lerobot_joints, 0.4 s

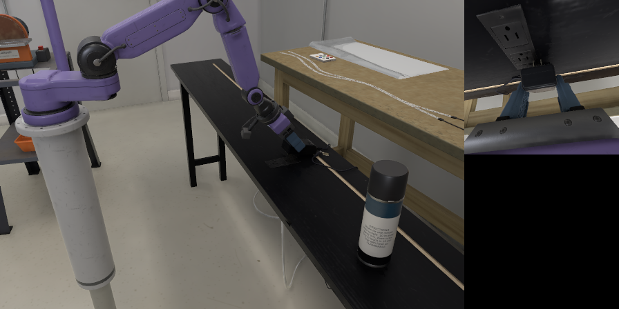R joints 4 -19 63 101 -1 -22 1, 624 116 48, 60 16 -78, -25 97 0, 48. Camera 376 -902 582, 5 87 -48, 100 -8 -3
{"j1.pos": 4.4, "j2.pos": -18.7, "j3.pos": 63.2, "j4.pos": 100.8, "j5.pos": -0.8, "j6.pos": -22.4, "j7.pos": 0.7, "grip.pos": 51}

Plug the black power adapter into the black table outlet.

{"j1.pos": 7.3, "j2.pos": -18.5, "j3.pos": 63.3, "j4.pos": 101.3, "j5.pos": -4.6, "j6.pos": -24.3, "j7.pos": 2.1, "grip.pos": 40}
